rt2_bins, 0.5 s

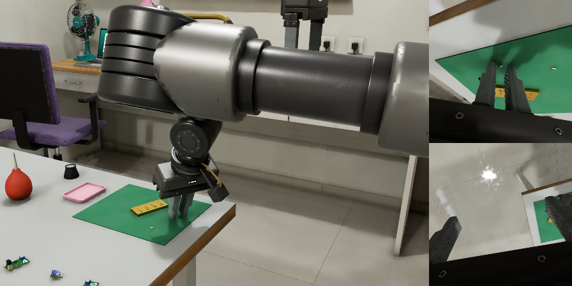R 444 -109 1108, 0 0 -100, 0 100 0, 110. L 610 74 819, 35 -21 -91, 50 87 0, 12. Camera 149 695 1223, 49 -81 -32, -85 -52 1

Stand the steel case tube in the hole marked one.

0 128 128 128 128 128 128 0 128 128 128 128 128 128 237
